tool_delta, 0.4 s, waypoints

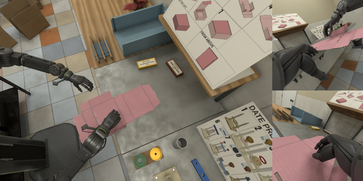R -149 776 196, -4 89 45, 66 -32 68, 9, tips 13 31 104, 18 56 105, 3 48 105, -10 48 102, -23 50 91. L -334 822 366, 41 81 -41, -85 50 14, 76, tips 13 5 104, 18 -84 105, 4 -84 105, -11 -84 102, -23 -84 88. Base. Camera 1641, -2 92 40, 100 2 0

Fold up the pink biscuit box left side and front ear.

R486499534501500501497t500500500i500494500m500500500r499500500l500500501 L500500500500500500501t499501500i500501500m500500500r500500500l499499500 B500500500
